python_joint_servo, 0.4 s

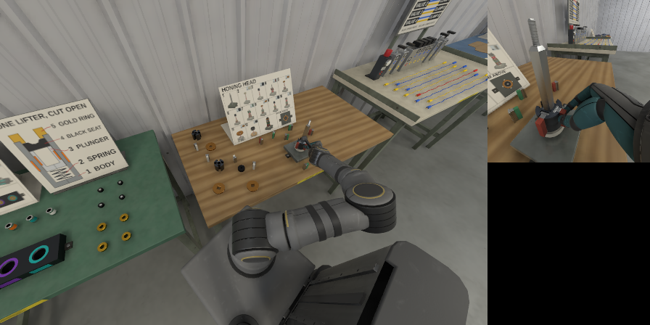R joints 133 70 60 102 31 -18 -33, 192 -543 75, 68 -19 -71, -29 -96 -3, 0, tips 13 32 105, 13 50 105, 6 37 54. Torso joints 547. Base. Camera -10 104 732, 42 -43 -80, -72 -70 0
arm.servo_j([2.330, 1.224, 1.040, 1.786, 0.548, -0.322, -0.579])
arm.gripper.move(0.000)
arm.move_thumb(0.013, 0.032, 0.105)
arm.move_index(0.013, 0.050, 0.105)
arm.move_middle(0.006, 0.037, 0.054)
torso.move(0.547)
base.move(0.000, 0.000, 0.000)

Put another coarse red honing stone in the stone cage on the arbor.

arm.servo_j([2.332, 1.224, 1.040, 1.787, 0.547, -0.320, -0.579])
arm.gripper.move(0.003)
arm.move_thumb(0.013, 0.028, 0.105)
arm.move_index(0.013, 0.053, 0.105)
arm.move_middle(0.006, 0.036, 0.054)
